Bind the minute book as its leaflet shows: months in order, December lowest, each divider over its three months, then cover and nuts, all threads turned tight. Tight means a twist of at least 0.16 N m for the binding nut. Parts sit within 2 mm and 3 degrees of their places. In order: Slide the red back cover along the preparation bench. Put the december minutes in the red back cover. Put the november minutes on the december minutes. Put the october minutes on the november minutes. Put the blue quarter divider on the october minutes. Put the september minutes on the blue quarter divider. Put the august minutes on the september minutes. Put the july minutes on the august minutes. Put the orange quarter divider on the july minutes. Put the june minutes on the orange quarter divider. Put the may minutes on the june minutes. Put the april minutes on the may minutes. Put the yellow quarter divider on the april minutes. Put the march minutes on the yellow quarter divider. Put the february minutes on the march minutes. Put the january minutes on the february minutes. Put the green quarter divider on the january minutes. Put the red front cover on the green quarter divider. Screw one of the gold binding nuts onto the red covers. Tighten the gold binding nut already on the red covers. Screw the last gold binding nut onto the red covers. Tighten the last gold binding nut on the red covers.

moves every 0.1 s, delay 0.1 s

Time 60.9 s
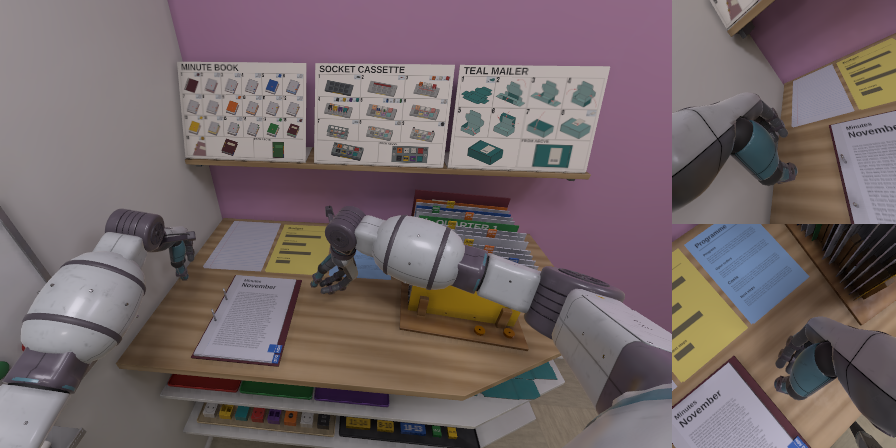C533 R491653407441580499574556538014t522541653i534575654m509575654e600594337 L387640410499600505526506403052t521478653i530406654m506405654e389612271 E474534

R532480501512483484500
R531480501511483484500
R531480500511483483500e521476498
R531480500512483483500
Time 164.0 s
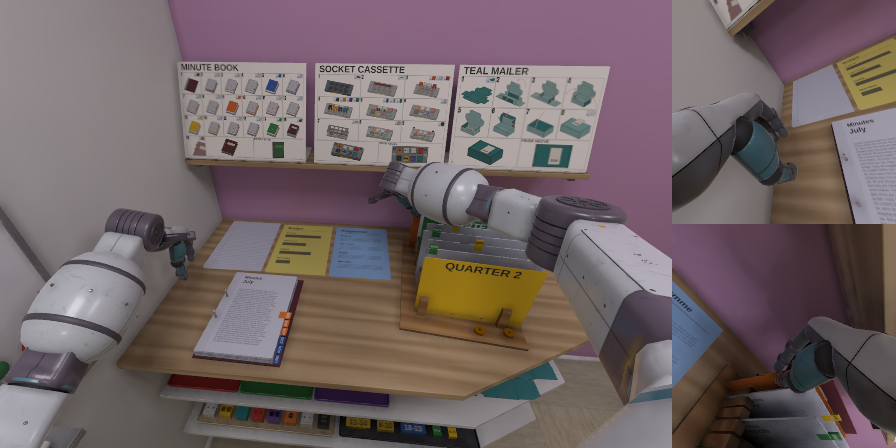C533 R567635477551586506512485598000t522548653i534568655m509569655e594569350 L387640410499600506526506403052t521478653i530406654m506406654e389612271 E474534

Rt500506498m499496499
hold
hold
Rm500496498
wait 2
R490499502
R478498505t501505499
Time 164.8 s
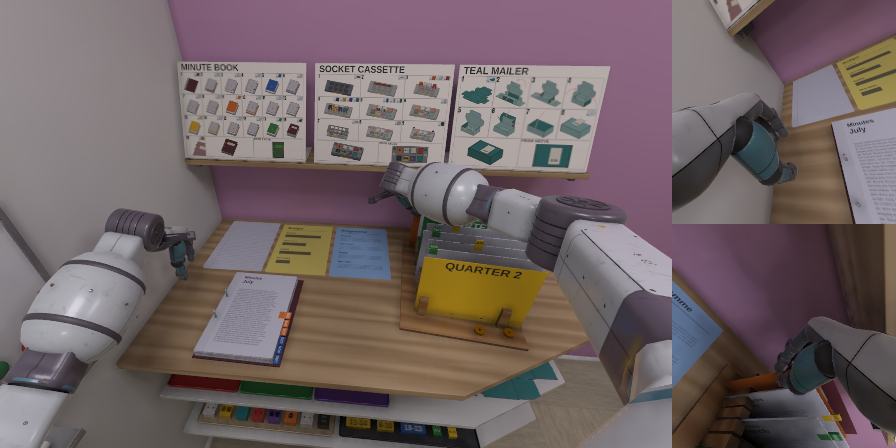C533 R567635477551585506512485598000t521549653i534567654m509567655e593569350 L387640410499600506526506403052t521478653i530406654m506406654e389612270 E474534

R465498507e473499511
R458499509
R455499510t501506498
R455499509
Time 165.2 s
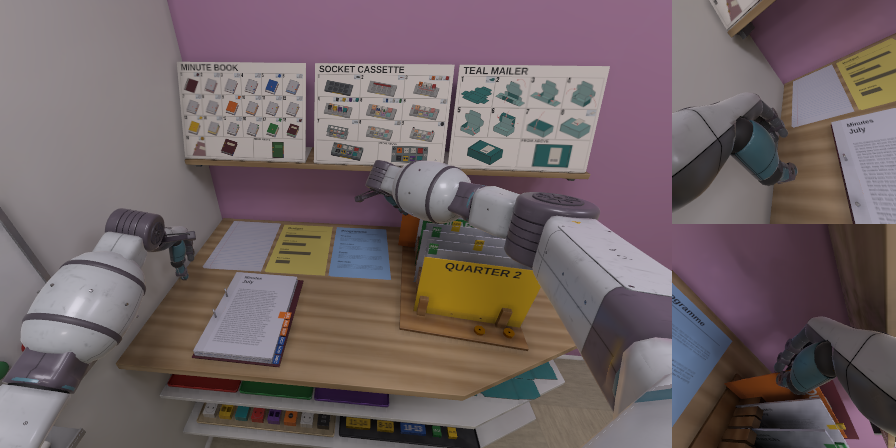C533 R550635481551586506512485598000t521549653i534567654m509567655e579569355 L387640410499600505526506403052t521478653i530406654m506406654e389612270 E474534

R460499508
R466499507
R480499504
hold
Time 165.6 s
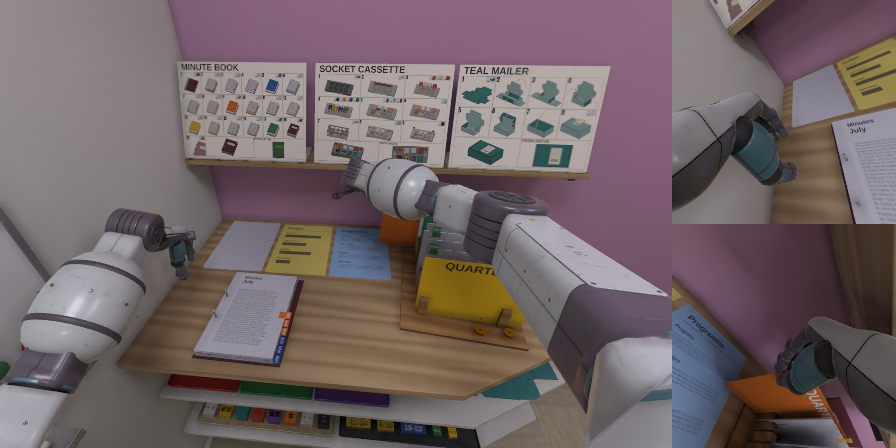C533 R537635484551586506513485598000t521549653i534567654m509567655e566570358 L387640410499600505526506403052t521478653i530406654m506406654e389612270 E474534

R501500500
hold
hold
hold
